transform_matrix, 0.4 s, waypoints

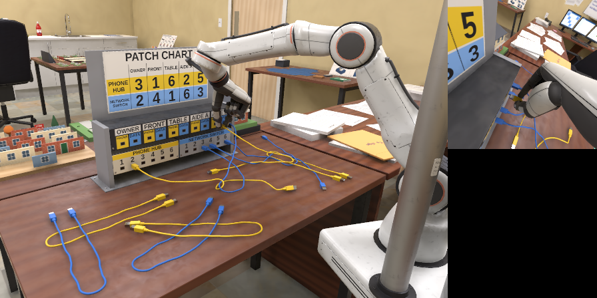R 642 329 155, 22 10 -97, 41 -91 -1, 2, tips 23 49 177, 23 80 178, 9 65 89, -15 62 79, -32 60 72. Base. Camera -505 655 508, 90 -26 -36, -27 -96 2
matrix: 0.884 0.415 0.216 0.642 0.402 -0.910 0.104 0.329 0.239 -0.005 -0.971 0.155; gripper: 0.002; thumb: 0.023 0.049 0.177; index: 0.023 0.080 0.178; middle: 0.009 0.065 0.089; ring: -0.015 0.062 0.079; little: -0.032 0.060 0.072
base: 0.000 0.000 0.000

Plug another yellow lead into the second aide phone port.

matrix: 0.884 0.415 0.215 0.650 0.402 -0.910 0.104 0.331 0.239 -0.005 -0.971 0.158; gripper: 0.000; thumb: 0.024 0.061 0.174; index: 0.025 0.068 0.174; little: -0.031 0.060 0.072
